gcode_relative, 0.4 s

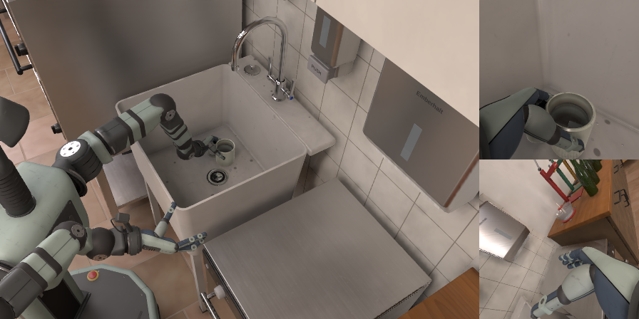R 453 60 1078, 42 91 -1, 83 -39 -40, 81, tips 13 -10 103, 18 89 104, 3 90 105, -11 90 102. L 351 686 618, 70 22 -68, 30 -95 0, 72, tips 12 3 105, 17 -85 106, 2 -79 107, -10 -79 102. Camera 697 -438 1941, -15 63 -76, 97 25 1

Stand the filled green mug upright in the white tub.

T2 G91 G1 X0.0 Y0.0 Z0.0 A0.0 B0.0 C0.0 S75.4
T2 M100 (thumb) -1.5 17.0 -1.0
T2 M100 (index) 0.3 -6.6 -1.5
T2 M100 (middle) -0.5 -6.1 0.0
T2 M100 (ring) 0.0 -1.7 0.0
